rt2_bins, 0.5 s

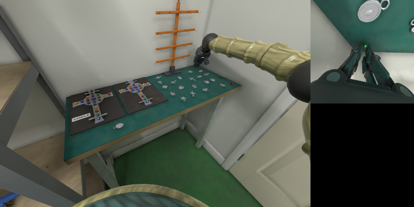R 1042 228 34, 57 32 -76, -49 87 0, 12. Camera 123 44 368, 66 39 -64, 51 -86 0

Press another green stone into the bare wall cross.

0 104 110 142 128 128 128 255
